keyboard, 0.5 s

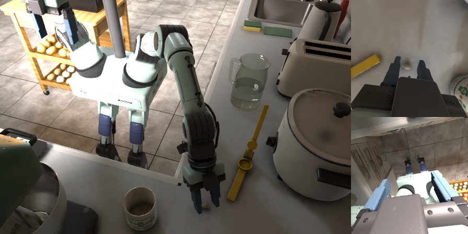R -327 363 699, 0 100 0, -95 0 30, 94. L 92 646 341, 14 93 -35, -93 0 -38, 40. Camera 1610, 1 70 72, 100 -2 0

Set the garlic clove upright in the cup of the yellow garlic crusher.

L> d2 f18 w4 e2
